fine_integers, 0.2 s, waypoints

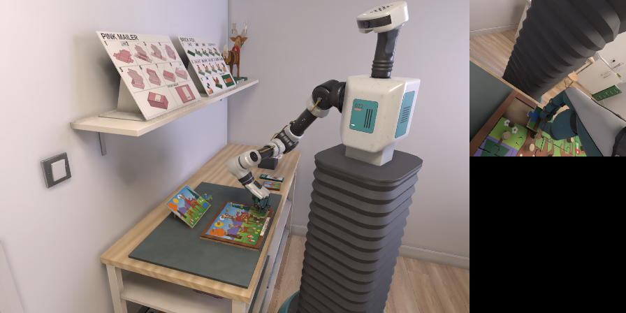R 237 -309 72, 1 1 -100, -48 88 0, 3, tips 15 36 125, 24 53 125, 7 56 126, -10 42 59, -21 40 54. Base. Camera 1061 451 742, -62 -70 -36, -75 66 1
23728,-30875,7194,-7678,30362,47,327,1527,3614,12490,2393,5253,12531,676,5631,12551,-988,4161,5924,-2148,4046,5382,0,0,0

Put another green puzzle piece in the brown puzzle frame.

23423,-30689,5816,-7779,30421,16,0,1538,4236,12313,2306,4962,12428,589,5274,12434,-995,4170,5894,-2117,4048,5384,0,-10,-1
